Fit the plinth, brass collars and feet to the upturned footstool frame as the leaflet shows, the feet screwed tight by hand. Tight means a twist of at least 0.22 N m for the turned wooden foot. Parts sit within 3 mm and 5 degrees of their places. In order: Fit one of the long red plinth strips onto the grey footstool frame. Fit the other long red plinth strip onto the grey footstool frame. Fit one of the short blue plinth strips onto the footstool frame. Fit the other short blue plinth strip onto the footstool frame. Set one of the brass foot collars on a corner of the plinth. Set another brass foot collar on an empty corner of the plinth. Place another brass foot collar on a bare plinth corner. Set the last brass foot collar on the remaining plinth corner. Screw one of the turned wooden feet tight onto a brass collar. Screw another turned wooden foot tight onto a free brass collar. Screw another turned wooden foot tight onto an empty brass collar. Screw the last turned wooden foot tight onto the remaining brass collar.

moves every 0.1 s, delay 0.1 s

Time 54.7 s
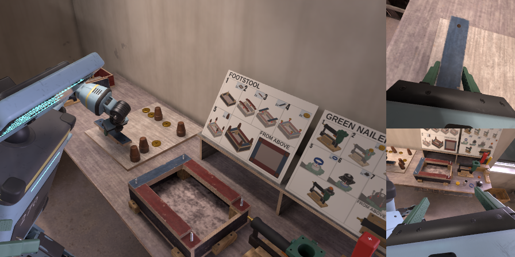C533 R423616344564556553575472440110e369650276 L398709572460580544575501566050e349639564

L531477498496514500500
L538490497496518499500
L541497497496519499500
L540498497496519499500
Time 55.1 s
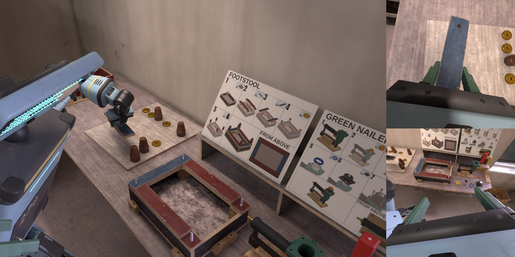C533 R423616344564556553575472440110e369650276 L412700571472583547588503547050e357636566

L540498497496519498500
L540497497496519498500
L540497496496519498500e519508503
L540497495496519498500
